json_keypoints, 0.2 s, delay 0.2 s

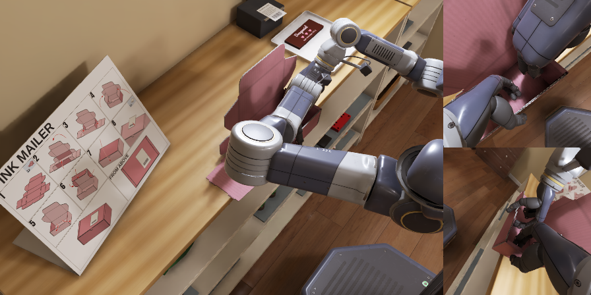R 467 -91 838, 9 1 -100, 9 100 2, 17, tips 15 31 124, 23 63 124, 6 63 124, -10 42 60, -21 40 54. L 439 16 823, -37 -4 -93, -92 15 36, 38, tips 14 -17 124, 23 -70 124, 6 -69 124, -10 -41 64, -21 -39 59. Base. Camera 82 767 1816, 38 -48 -79, -77 -63 1
{"right": {"points": [456.3, -91.9, 957.7, 465.5, -109.1, 837.9, 468.9, -72.4, 838.5], "thumb": [14.5, 31.0, 123.6], "index": [22.9, 62.7, 124.3], "middle": [6.4, 63.1, 124.5], "ring": [-9.8, 41.6, 60.1], "little": [-21.2, 40.1, 54.4]}, "left": {"points": [483.2, 21.4, 934.9, 412.7, 20.6, 833.6, 465.9, 12.0, 813.1], "thumb": [14.3, -16.9, 124.2], "index": [23.1, -69.8, 124.3], "middle": [6.0, -69.3, 123.9], "ring": [-9.5, -40.8, 64.4], "little": [-21.3, -39.1, 58.5]}, "base": [0.0, 0.0, 0.000]}

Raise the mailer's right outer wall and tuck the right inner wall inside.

{"right": {"points": [457.5, -98.3, 958.0, 467.7, -102.8, 838.1, 469.6, -82.5, 839.2], "thumb": [16.0, 49.2, 118.6], "index": [22.7, 54.8, 122.7], "middle": [5.8, 52.2, 120.6], "ring": [-9.6, 41.1, 59.3], "little": [-21.2, 40.2, 54.8]}, "left": {"points": [481.0, 22.3, 924.8, 407.3, 22.7, 825.6, 461.0, 14.1, 803.1], "thumb": [14.4, -18.6, 124.2], "index": [23.4, -73.0, 125.5], "middle": [6.2, -72.5, 125.2], "little": [-21.0, -39.1, 58.6]}, "base": [0.1, 0.0, 0.000]}
